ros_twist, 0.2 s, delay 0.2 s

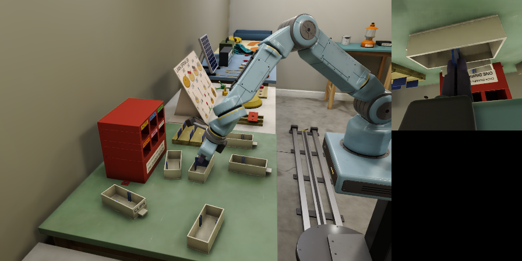R 624 298 54, 43 -2 -90, 6 100 0, 1. Base. Camera 449 1073 552, 22 -87 -45, -97 -24 -1

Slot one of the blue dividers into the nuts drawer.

twist: {linear: {x: 0.001, y: 0.000, z: -0.026}, angular: {x: 0.00, y: 0.00, z: 0.00}}
gripper: {position: 0.000}
cmd_vel: {linear: {x: 0.000, y: 0.000}, angular: {z: 0.00}}
